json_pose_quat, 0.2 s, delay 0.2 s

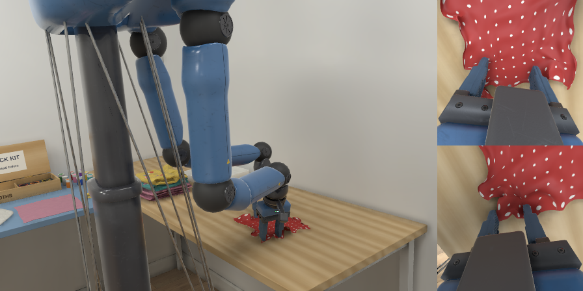R 345 -8 817, 3 29 -96, 99 -10 0, 45. L 435 150 816, -7 -19 -98, -94 35 0, 73. Base. Camera -304 -1041 1368, 42 88 -20, 89 -44 -7
{"right": {"position": [0.345, -0.008, 0.817], "rotation": [0.100, -0.733, -0.663, -0.111], "gripper": 0.045}, "left": {"position": [0.435, 0.150, 0.816], "rotation": [0.083, 0.566, -0.818, 0.059], "gripper": 0.073}, "base": [0.000, 0.000, 0.000]}

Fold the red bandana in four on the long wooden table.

{"right": {"position": [0.346, -0.011, 0.812], "rotation": [0.110, -0.669, -0.729, -0.100]}, "left": {"position": [0.433, 0.151, 0.811], "rotation": [0.085, 0.560, -0.822, 0.058], "gripper": 0.074}}
